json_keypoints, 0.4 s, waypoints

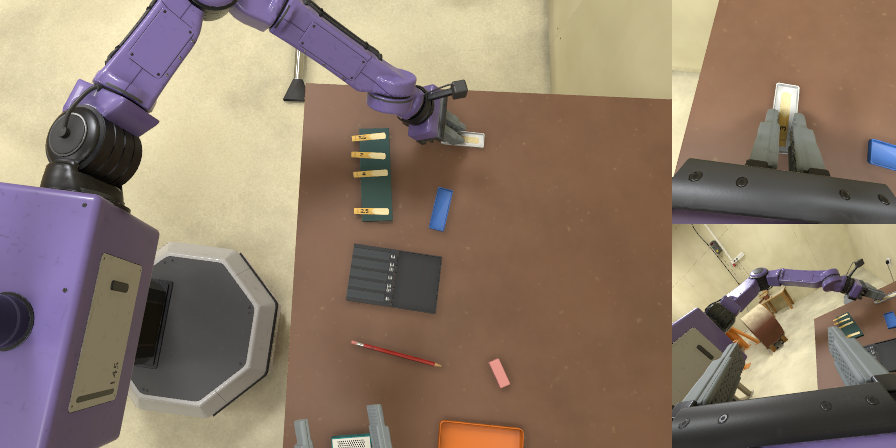R 459 -74 295, -30 95 -7, 89 25 -38, 94. L 623 453 26, 69 -1 -72, 0 -100 1, 16. Camera 439 36 1051, -3 20 -98, 99 13 0
{"right": {"points": [494.7, -187.8, 304.0, 408.3, -87.8, 317.4, 509.6, -59.3, 273.6]}, "left": {"points": [539.6, 454.0, 112.2, 622.5, 435.0, 25.7, 622.7, 471.1, 25.4]}}

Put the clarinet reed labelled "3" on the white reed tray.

{"right": {"points": [494.5, -188.0, 304.2, 408.0, -88.0, 317.6, 509.4, -59.5, 273.8]}, "left": {"points": [509.0, 455.4, 167.6, 591.4, 408.4, 81.3, 592.4, 499.2, 80.6]}}
